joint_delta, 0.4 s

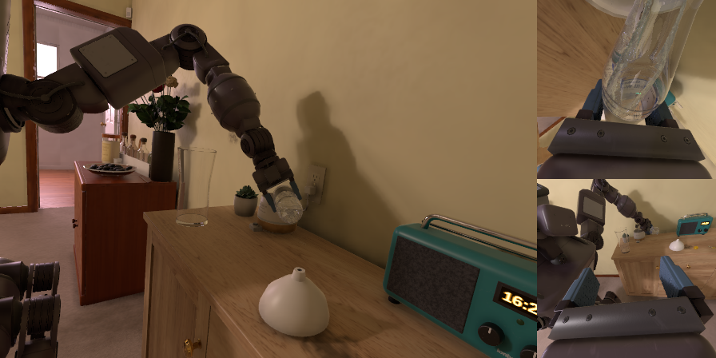R joints 70 41 12 135 -62 71 -6, 482 -117 403, -17 98 -7, 98 17 -1, 94. L joints 48 132 -71 105 103 -7 -34, 527 715 124, 53 27 -80, 47 69 55, 57. Torso joints 114. Camera 1037 247 297, -77 61 -17, 60 79 12

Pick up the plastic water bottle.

R500500500501500500501500 L547499467501529496463495
